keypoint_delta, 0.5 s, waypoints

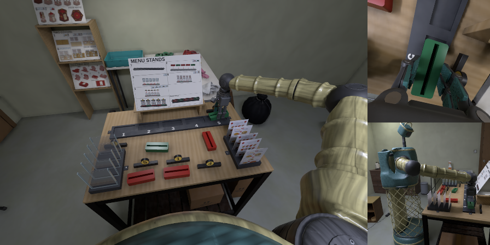R 231 652 763, -2 100 1, -17 -2 98, 49. Base. Head -19 44. Camera 680, 0 69 72, 100 0 0

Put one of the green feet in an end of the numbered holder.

R514509490465502531470492503 B500500500
